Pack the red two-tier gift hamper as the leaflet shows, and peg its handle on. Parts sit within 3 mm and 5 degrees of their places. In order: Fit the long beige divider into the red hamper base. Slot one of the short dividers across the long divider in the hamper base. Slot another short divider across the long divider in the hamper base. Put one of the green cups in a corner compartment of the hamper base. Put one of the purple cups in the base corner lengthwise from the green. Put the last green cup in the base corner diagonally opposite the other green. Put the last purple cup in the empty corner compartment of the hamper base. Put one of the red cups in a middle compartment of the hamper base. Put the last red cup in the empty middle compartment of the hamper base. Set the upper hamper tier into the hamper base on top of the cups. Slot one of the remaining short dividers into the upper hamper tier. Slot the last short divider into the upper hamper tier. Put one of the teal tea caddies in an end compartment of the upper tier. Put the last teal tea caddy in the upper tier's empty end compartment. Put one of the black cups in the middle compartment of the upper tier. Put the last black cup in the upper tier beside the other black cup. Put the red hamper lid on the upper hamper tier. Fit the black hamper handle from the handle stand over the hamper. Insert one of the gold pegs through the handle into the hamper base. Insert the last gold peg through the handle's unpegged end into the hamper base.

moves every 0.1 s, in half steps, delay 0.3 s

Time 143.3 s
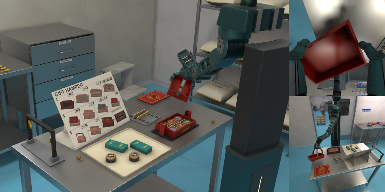C524 R565707755473591530406481472142t500414651i563536654m431540653e579651668

R484476502500554529500i477485502m529480504
R485478498500554529500i477485502m529480504
R488482493499552527500i477485502m529480504
R489484490497552526500i477485502m529480504
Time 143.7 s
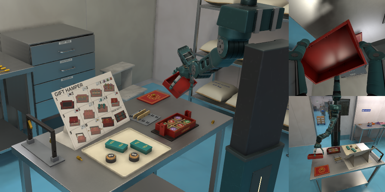C524 R562702757468585542408462506142t500414651i563536654m432540653e579649669

R489486489497552526500t499521505i477485502m528480504
R488486485497552526500i477485502m528480504
R488488480497552526500t499521505i478485502m528479504
R490488480497552526500t499521505i478485502m528479504
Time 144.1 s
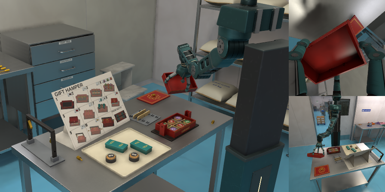C524 R559697756472579555431443546142t500414651i562536654m432539653e578650669

R494490477497550528500t499521505i478485502m528479504
R493488475497550528500t499521505i478485502m528479504
R495490472497552528500t499521505i478485502m528479504
R496488470497552528500t499522505i478485502m527479504
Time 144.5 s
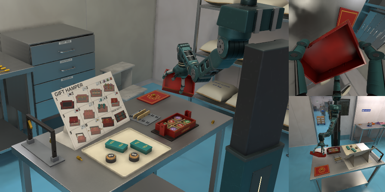C524 R556695752480575562468435569142t500413651i562536655m432539653e578653666

R497488468495550528500t499522505i479485502m527478504
R497488466495550528500i479485502m527478504
R500488461493550529500i479485502m527478504
R501488456494550531500t499522506i479485502m527478504
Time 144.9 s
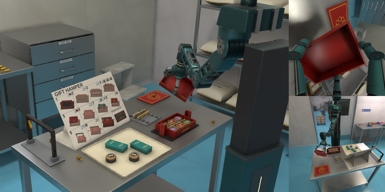C524 R555693747489574566506434575141t500413651i562536655m432539653e579659661

R504488453492550531500t499522506i479485502m527478504
R505490449489550530500t499522506i479484502m527477504
R505492443487552528500t499522505i480484501m526477503
R504494437483550529500t499522505i480485501m526477503
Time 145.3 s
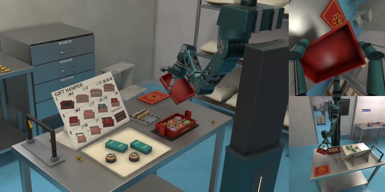C524 R555691737498576565553445565141t500413651i562536655m432539653e581665655

R504498431479550529500t499522505i480485501m526477503
R506504424474550526500t499522506i481485502m526477504
R507510417471550522500t499523505i481485502m526476503
R507516411468550521500t499523505i481485502m526476503
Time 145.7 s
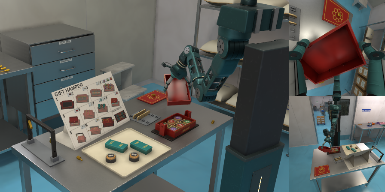C524 R556689724504583555584468543141t500413651i562536654m432539653e583671647

R506522407464548520500t499523505i481485502m526476503
R506526405461546517500t499523506i482485502m526476504
R505530412464542512500t499523506i482485502m526476504
R504536422467536509500t499523506i482485502m526476504
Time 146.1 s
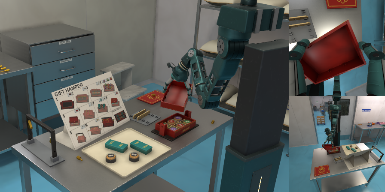C524 R558693705505594533599490512141t500414651i562536654m432539653e585676638

R503538443474524505500t499523505i482485502m526476504
R502538462482516503500t499523505i482485502m526475504
R501532481t499523505i482485502m526475503
R500522494496502501500t499522505i483486502m526475503
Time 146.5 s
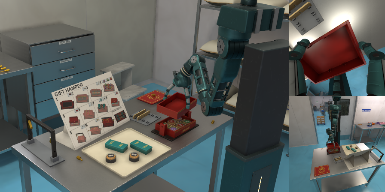C524 R558699687503600509599499485141t500414651i562536654m432539653e588681628

R500510500t499522505i483486502m526475503
Rt499523505i483486502m526475503
Rt499523505i483486502m526475503
R500498500t499523505i483486502m526475503
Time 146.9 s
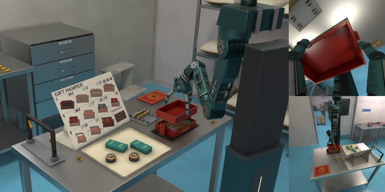C524 R559707682502600500598498478141t500414651i562536654m432539653e589682623

Rt499522505i484486502m526475503
Rt499522505i484486502m526475503
Rt499523505i484486502m526474503
Rt499523506i484486502m526474504
Rt499523506i484486502m526474504
Rt499522505i485486502m526474503
Rt498523505i485486502m526474503
R502502501504500499500t498524505i485486502m526474503
R503508503506498498500t498523505i485486502m526474503
R501510502503498497500t498522505i485486502m526474503
R500510500t498522505i486486502m526474503
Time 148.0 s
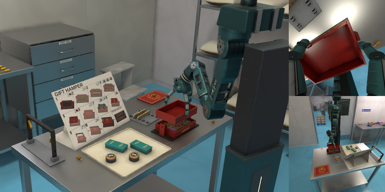C524 R559707682502600501598498478141t500414651i562536654m432539653e589682623

R499508498502500499500t498523505i486486502m525473503
R498506499t498523506i486486502m525473504
R497504497t498523506i486486502m525473504
R497504497t498523505i486487502m525473503
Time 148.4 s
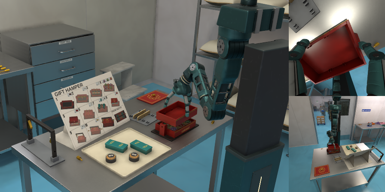C524 R559710683504600504598497479141t500414651i562536654m432539653e589683621

R499506498499500502500t498523505i487487502m525473503
R500508500t498523505i487487502m525473503
R500506500t498523505i487487502m525473503
Rt498522505i487487502m525473503
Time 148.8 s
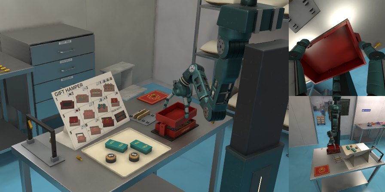C524 R558711682504600504598497479141t500414651i562536654m432539653e589683619

Rt498522505i487487502m525473503
Rt498523506i487487502m525472504
Rt498523506i488487502m525472504
Rt498523505i488487502m525472503
Rt498523505i488487502m525472503
Rt498523505i488487502m525472503
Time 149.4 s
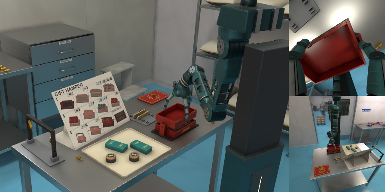C524 R558713682503600504598498479141t500414651i562536654m432539653e590683619

R502498499498500501500t498523505i488487502m525472503
R502506501496500501500t498523505i488487501m525472503
R503514503495502503500t498523506i489487502m525472504
R503514503495502503500t498523505i489487502m525472503
R502512501497500503500t498523505i489487502m525472503
R500510500t498523505i489487502m525472503
R499508498t498523505i489487502m525472503
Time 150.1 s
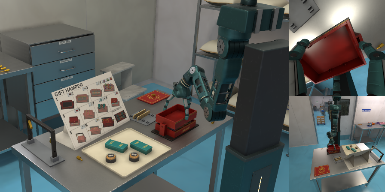C524 R559714682502600502598498478141t500414651i562536654m432539653e590683619

R500504500t498523505i489487502m525472503
R500502500t498516505i491491502m521484504
Rt499506502i497497501m506493502
Rt500499500i501500500m499500500
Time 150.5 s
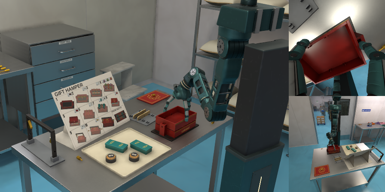C524 R559717683501600500598499478141t500414651i562536654m432539653e590683619

Rt500499500i501501500m499501500
Rt500499500i502501500m499501500
Rt500499500i502501500m499501500
Rt500496499i507504499m496502499
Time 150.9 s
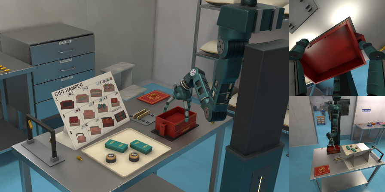C524 R559717683501600501598499478144t500412650i563536654m430540653e590683619

Rt500492496i513507496m491505496
Rt500497497i512507495m493504496
Rt500501499
Rt500503501i504502497
Rt500502501
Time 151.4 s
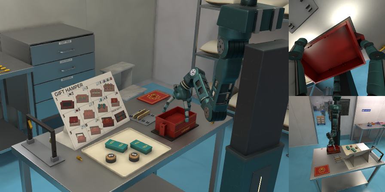C524 R559717683501600500598499478148t500409650i568539654m427542652e590683619

hold
hold
Ri501501500
R500498500
R500496500
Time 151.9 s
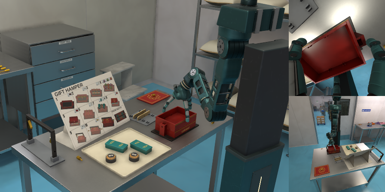C524 R559717683501600500598499478148t500408648i578545649m421545648e590683619

R500494500
R500492500
R500492500
R500492500
hold
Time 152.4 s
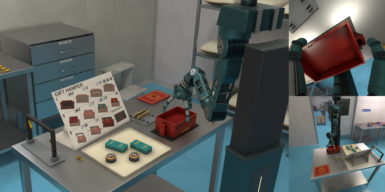C524 R559716683501600500598499478148t500408648i579546648m421545648e590683619

hold
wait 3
R500486500
R500474500
R500474500
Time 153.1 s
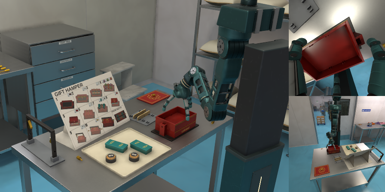C524 R559715683501600500598499478148t500408648i579546648m421545648e590683620

R500480500
hold
hold
R500500500
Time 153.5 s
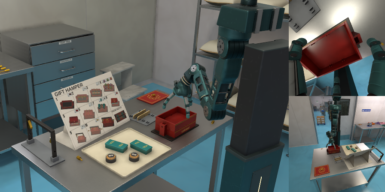C524 R559711683501600500598499478148t500408648i579546648m421545648e590683621

hold
hold
Rt500501501i499499501m501500501
Rt500504502i497498502m503499502
Rt500506503i495497503m505497503
Rt500506503i495497503m505497503
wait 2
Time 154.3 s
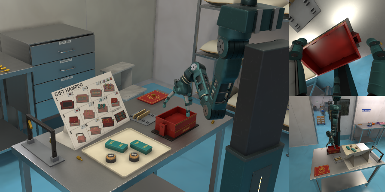C524 R559710683501600500598499478148t500410649i578545649m422545649e590683622

hold
hold
R494494510506492498500t500503500i497498500m504498500
R485486523516482498500t500508500i492495500m509495500
